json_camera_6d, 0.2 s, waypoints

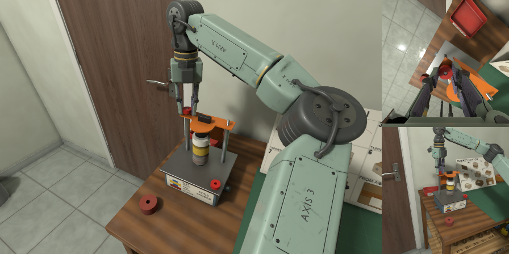R -12 -60 575, 0 82 58, 100 -5 7, 27. Base. Head 22 35. Camera 545, 0 -82 -58
{"arm": {"position": [-0.012, -0.060, 0.575], "rotation": [-0.088, -0.574, 0.814, 0.996, -0.053, 0.070], "gripper": 0.027}, "base": [0.000, 0.000, 0.000], "head": [0.379, 0.618]}

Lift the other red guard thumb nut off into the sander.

{"arm": {"position": [-0.013, -0.061, 0.576], "rotation": [-0.553, -0.480, 0.681, 0.833, -0.322, 0.449], "gripper": 0.024}, "base": [0.000, 0.000, 0.000], "head": [0.377, 0.618]}
